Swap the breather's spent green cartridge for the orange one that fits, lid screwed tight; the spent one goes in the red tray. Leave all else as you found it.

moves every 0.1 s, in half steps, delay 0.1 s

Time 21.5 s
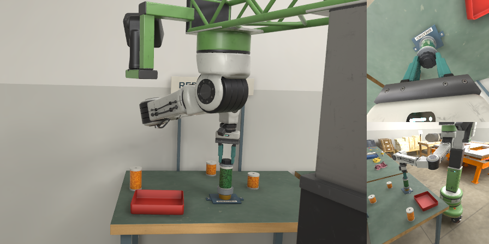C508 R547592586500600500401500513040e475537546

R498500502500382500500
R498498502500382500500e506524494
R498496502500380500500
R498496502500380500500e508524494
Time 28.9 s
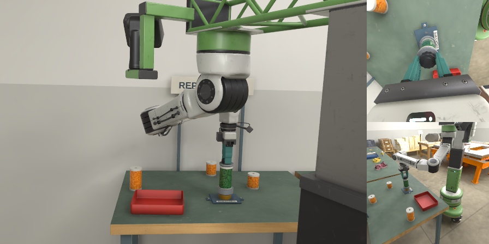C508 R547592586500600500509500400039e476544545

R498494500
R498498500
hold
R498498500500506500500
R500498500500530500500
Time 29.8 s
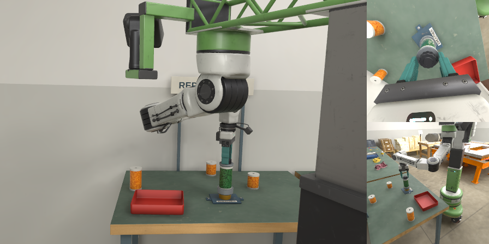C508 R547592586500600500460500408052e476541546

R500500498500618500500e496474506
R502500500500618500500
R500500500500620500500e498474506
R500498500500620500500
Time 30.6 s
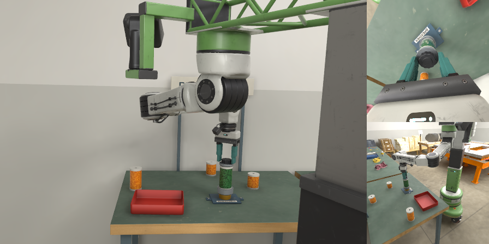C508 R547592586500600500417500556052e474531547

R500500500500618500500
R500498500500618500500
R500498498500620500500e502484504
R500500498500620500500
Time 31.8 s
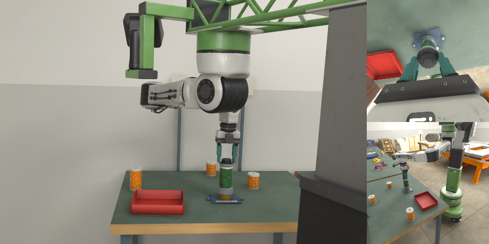C508 R547592586500600500600500493052e474522549

R500500498500576500460
R500498500500544500500
R500498500500512500460
R500498502500474500490
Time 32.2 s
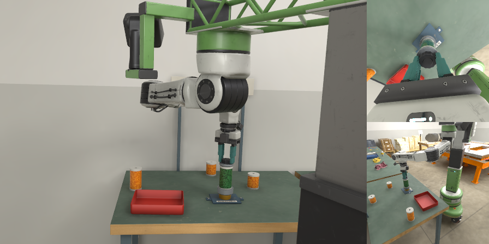C508 R547592586500600500586500449039e474521549

R500498500500440500490e500500500
R500498500500410500490
R500498500500390500500e498508498
R498498502500384500500
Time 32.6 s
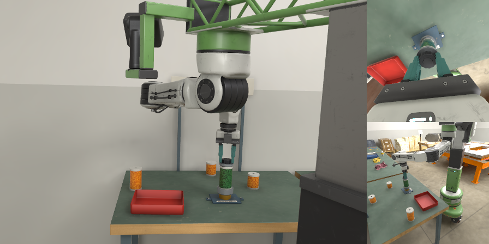C508 R547592586500600500600500496039e474522549

R498498502500382500500e498508498
R498498502500382500500
R498498502500382500500e498506498
R498498500500380500500
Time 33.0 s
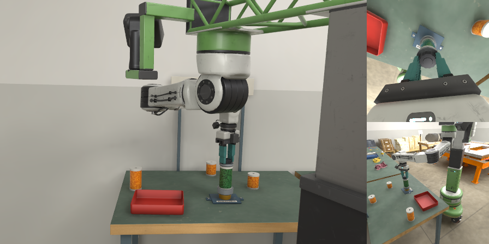C508 R547592586500600500568500573039e474524549

R498498500502380500500
R498498500500382500500e498514496
R498498500500382500500
R498498500500382500500e502514498
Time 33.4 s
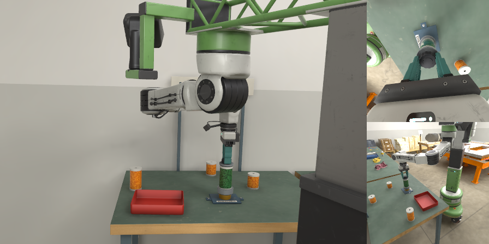C508 R547592586500600500487500599039e474527549

R498498500500380500500
R498498500500380500500e502514498
R498498500500382500500
R498498500500382500500e504516498
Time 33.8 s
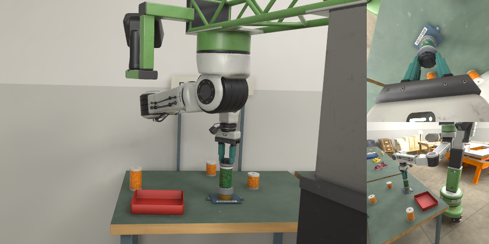C508 R547592586500600500416500554039e474530548

R498498500500382500500
R498498500500382500500e502518496
R498498500500380500500
R498498500500380500500e504520496
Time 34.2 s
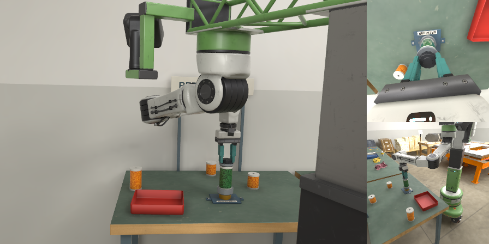C508 R547592586500600500405500470039e474534547

R498496500500382500500
R500494500500382500500e504520496
R500492500500384500500
R500490500500400500500
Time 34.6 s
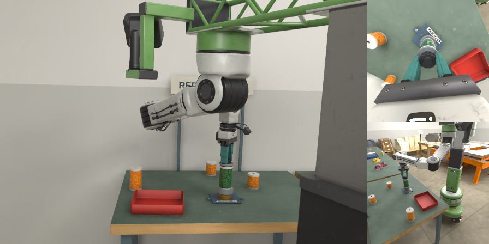C508 R547592586500600500462500408039e475539546

R500490500500424500500e504510498
R498488500500456500500
hold
hold
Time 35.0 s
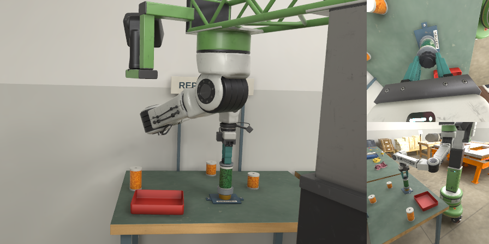C508 R547592586500600500507500400039e476543545

hold
R500494500500500500513
R500498500
hold
R500498500500506500500
R500500500500530500500
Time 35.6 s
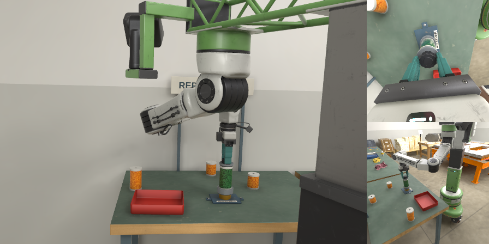C508 R547591586500600500508500400048e476543545

R500500500500560500500
R500500498500588500500e494476506
R500500498500608500500
R500500500500616500500
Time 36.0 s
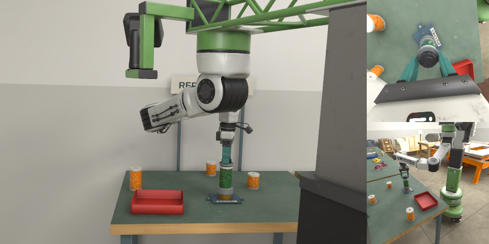C508 R547592586500600500468500405052e475540546

R500500500500618500500e500474508
R500498500500618500500
R500498500500618500500e498474506
R500500500500618500500
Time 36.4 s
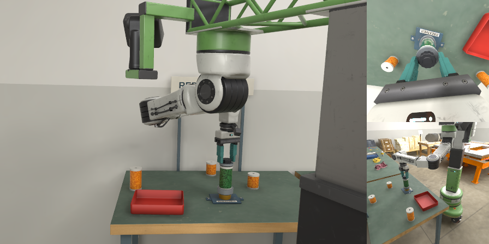C508 R547591586500600500407500462052e474535547

R500500498500618500500
R500500498500618502500e500478506
R500498500500618502500
R502498500500620500500e502478506
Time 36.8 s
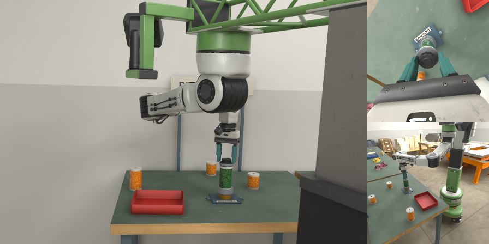C508 R547592586500600500411500547052e474531548

R500500500500620500500
R500498500500618500500
R500498498500618500500e498482502
R500500500500618500500
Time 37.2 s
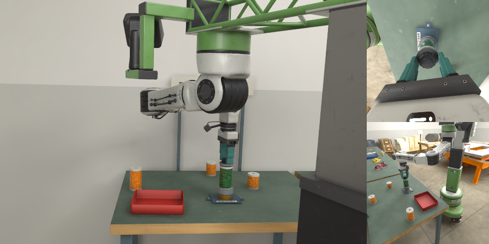C508 R547592586500600500479500598052e474527548

R500500500500618500500
R500500500500618500500e500486502
R500498500500618500500
R502498500500618500500
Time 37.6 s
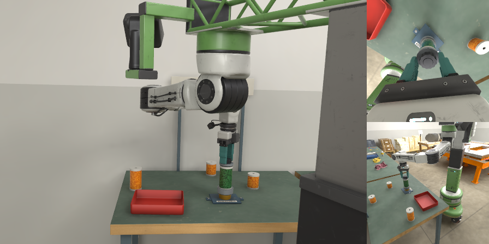C508 R547592586500600500561500579052e474524549

R500500500500618500500e500488502
R500500500500620500500
R500498498500616500460e502490502
R500498498500598500460
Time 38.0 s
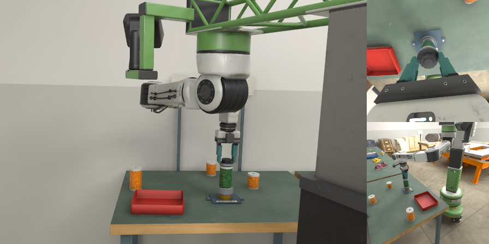C508 R547592586500600500600500503052e474522549

R500500500500576500460
R500500500500544500500
R500500500500512500460e502494502
R498498500500474500460
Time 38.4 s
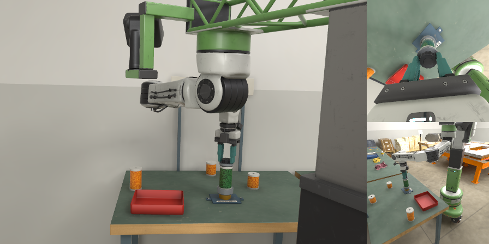C508 R547592586500600500586500449040e474521549

R500498500500440500500
R500498500500410500500e498506498
R500498500500392500500
R498498500500384500500e498506498
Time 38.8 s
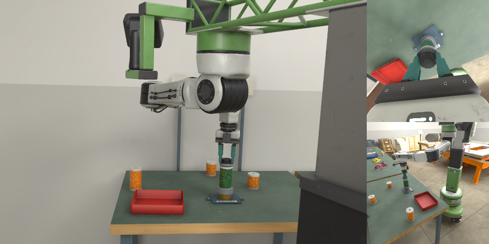C508 R547592586500600500599500485040e474521549

R498498500500382500500
R498498500500380500500e498506498
R500498500500380500500
R500498500500382500500
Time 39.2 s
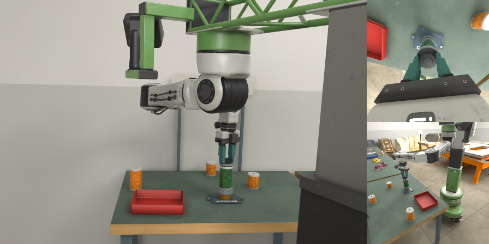C508 R547592586500600500575500566040e474523549

R498498500500382500500e500512498
R498498500500382500500
R498498500500382500500e500510498
R498498500500380500500
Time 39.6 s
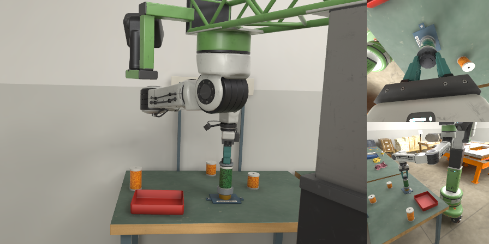C508 R547592586500600500498500600040e474526549

R498498500500380500500
R498498500500382500500e502514498
R498498500500382500500
R498498500500382500500
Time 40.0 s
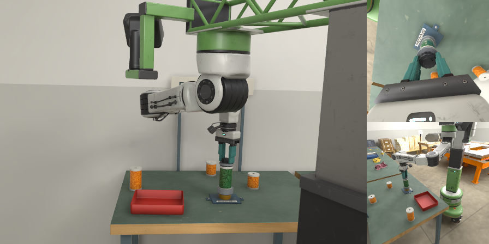C508 R547592586500600500422500563040e474530548

R498498500500380500500e500516496
R498498500500380500500
R498498500500382500500
R498496500500382500500e502518496
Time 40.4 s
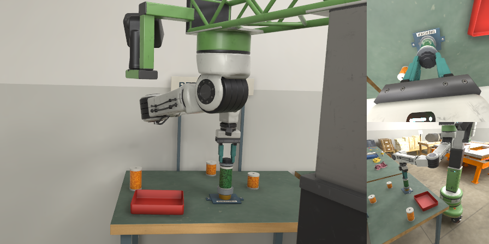C508 R547591586500600500402500481040e474534547

R500496500500382500500
R500494500500382500500
R500496500500384500500e504520496
R500496500500400500500
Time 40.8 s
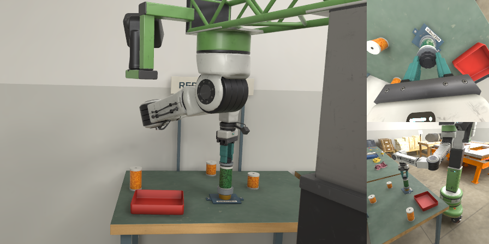C508 R547591586500600500452500412040e475539546

R500494500500424500500
R500496500500456500500
hold
hold
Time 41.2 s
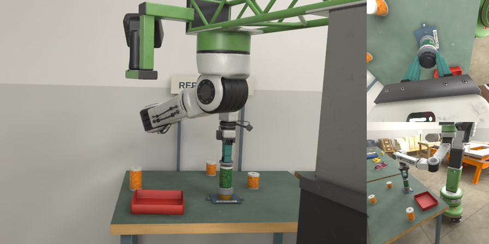C508 R547590586500600500506500400040e476542545

hold
R500476500
R504454498500506500500e500472510
R522450492500536500500e512462520
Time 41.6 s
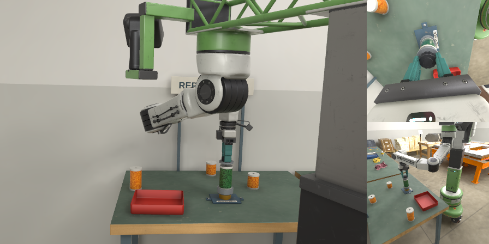C508 R547589586500600500507500400040e476541546

R544464486500568502500e528466528
R566492483500588500500e540480530
R578520479500596500500e552494530
R576546479500598500500e552508524
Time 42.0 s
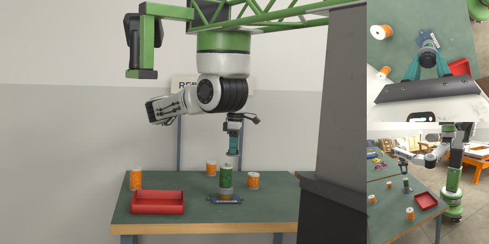C508 R556582584500600500465500406040e481535551

R568564481500598500500e550518518
R562574482500596500500e548522514
R562576482500596500500e550522512
R562576482500598498500e552524510
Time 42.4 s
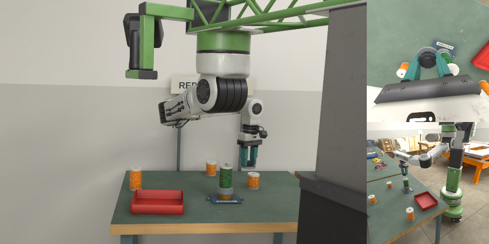C508 R570594580499600500412499453040e492538555

R560578482500598498500e554522510
R560578484500598500500e558520510
R558576484500598500500e560522506
R544578488500594500500e548524500
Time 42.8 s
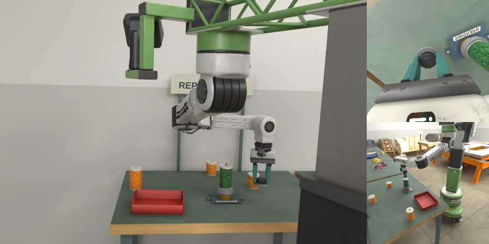C508 R584611577500600500403500523040e504542558

R528578492500586498500e536522498
R512560496500554498500
R504536498
R500518500502502500500
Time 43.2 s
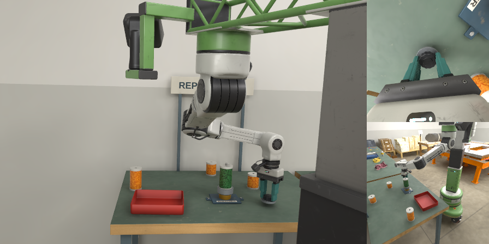C508 R590627575500600499431500573040e512547558

R500512500502500500520
R500504498500500500500
hold
R500498500
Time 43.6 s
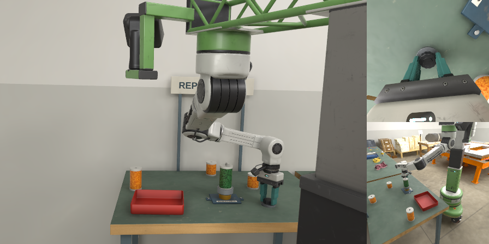C508 R591630575500600500432500573040e513549557

hold
hold
hold
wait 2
R500486500500500500518
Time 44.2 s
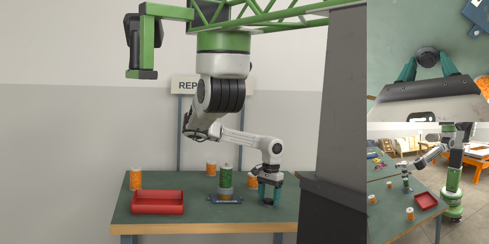C508 R591630575500600500432500573060e513549557

R498466500500506500500
R488440504506540500500
R476422510510576500500e466434518
R460416516512592502500e450424514
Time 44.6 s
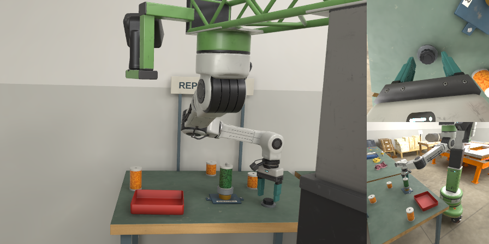C508 R590623575500600502441499581071e511545558

R446420518514596504500e438424506
R438424520514596506500e436422499
R436424519514596510500e434422493
R436424521514596512500e438422488
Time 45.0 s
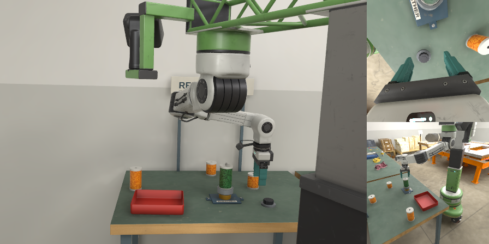C508 R579606579502599511507489599078e498528560

R438426522514596514500e436424481
R436432521516596516500e438430476
R434444521516596516500e436434467
R426474521516594520500
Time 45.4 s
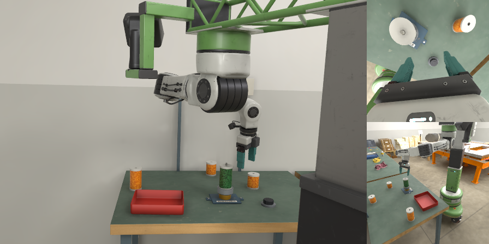C508 R565590583503598520571483569078e485512556

R424506523516594522500
R438538522518592524500e460494474
R458560516516584524500e480506488
R480560506510554516500e494514498
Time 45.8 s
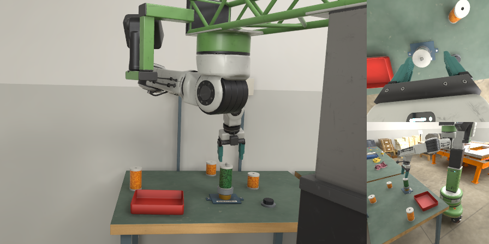C508 R550591588506595529600493506078e473506549

R492548502504520506500
R500538500
R500530500500500500460
R500520498500500500460
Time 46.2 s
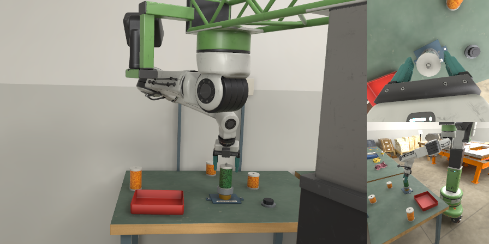C508 R548602589506594532598500481078e473510549

R500510500500500500460
R500504500
hold
R500500500500498500460
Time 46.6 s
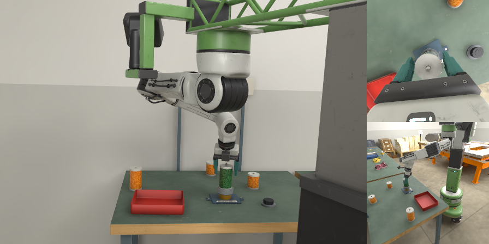C508 R547605589506595532598500481068e473512549

R500498500500500500460
R500498500500500500490
R500498498500500500490
R500498498500500500490
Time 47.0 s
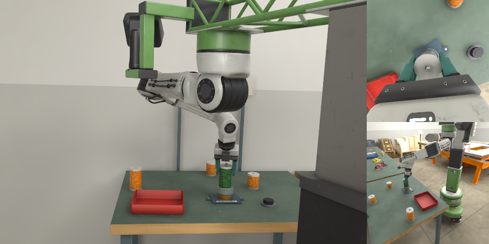C508 R547605589506595532598500481056e473512549

hold
R500498500
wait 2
Re494512496
Re488534490
Re482552484
